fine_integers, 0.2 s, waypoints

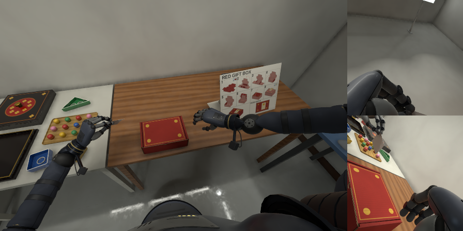R 463 -189 956, 33 26 -91, 55 73 40, 34, tips 15 23 124, 21 72 126, 4 71 125, -13 72 122, -27 74 110. L 512 216 990, 62 -71 -32, -21 25 -95, 0, tips 12 -43 123, 21 -49 124, 3 -52 125, -12 -47 121, -28 -49 109. Base. Head -9 52. Camera 125 -10 1488, 61 -9 -78, -15 -99 0
46332,-18897,95595,9317,27080,5257,3385,1527,2281,12420,2088,7242,12578,445,7089,12538,-1279,7151,12181,-2744,7415,10968,51230,21626,99007,-7879,21249,-15140,0,1238,-4326,12312,2147,-4948,12438,343,-5201,12509,-1209,-4738,12114,-2757,-4923,10943,0,0,0,-1497,9013

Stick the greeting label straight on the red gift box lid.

45576,-16919,96981,10838,25901,6929,3040,1529,2368,12415,2088,6848,12531,442,7037,12537,-1281,6936,12186,-2732,7201,10962,50497,16837,99066,-6379,21767,-16077,67,1623,-4963,12123,2092,-4747,12354,382,-4998,12401,-1212,-4705,12070,-2760,-4917,10943,-2,0,-9,-1470,9014
